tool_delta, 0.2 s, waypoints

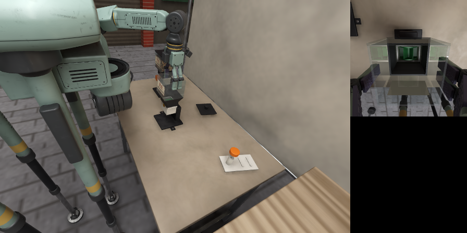R 20 363 672, 0 100 0, 45 -1 -89, 99. Base. Camera 608, 7 65 76, 99 -10 0

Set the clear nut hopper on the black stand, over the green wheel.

R500500500500500500515 B500500500
